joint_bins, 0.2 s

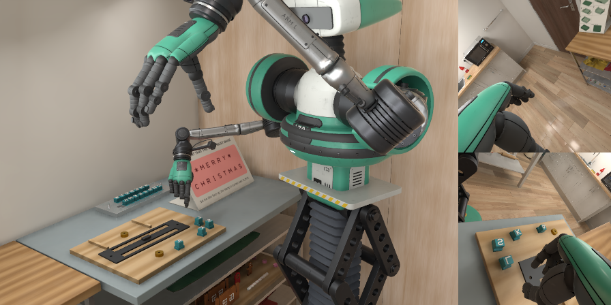R joints -48 36 47 106 92 -81 -85, 193 -469 93, 1 0 -100, 54 84 0, 14, tips 15 26 124, 15 68 125, 6 43 74, -9 40 65, -21 39 60. L joints 98 38 -50 75 62 -103 26, 562 248 575, 0 0 -100, -100 0 0, 96, tips 15 12 123, 21 -106 124, 4 -106 125, -13 -107 122, -28 -104 102. Torso joints 423. Base. Camera 875 902 728, -51 -81 -29, -84 54 -3

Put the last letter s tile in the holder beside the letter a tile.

123 133 119 139 129 115 104 38 128 128 128 128 128 128 128 128 128 128 128 128 128 128 128 128 128 128 128 128 128 128 255 128 128 128 128 128 128 128 128 128 128 128 128 128 128 128 128 128 128 128
